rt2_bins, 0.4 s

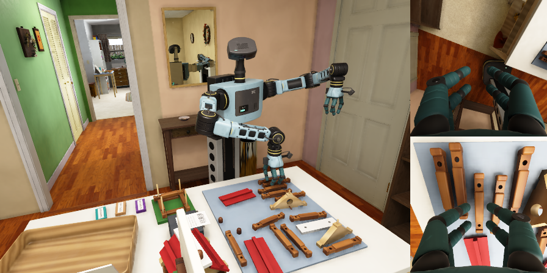R 466 -185 68, 1 0 -100, 94 -35 1, 27, tips 19 -21 131, 19 21 131, -19 21 131, -19 -21 131. L 465 296 302, 0 0 -100, 0 -100 0, 27, tips 19 22 131, 19 -22 131, -19 -22 131, -19 22 131. Base. Camera 1081 -997 674, -76 54 -36, 59 80 -5

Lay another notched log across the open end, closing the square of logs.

0 129 128 123 129 130 128 195 128 128 128 128 128 128 128 128 128 128 128 128 128 128 128 128 128 128 194 128 128 128 128 128 128 128 128 128 128 128 128 128 128 128
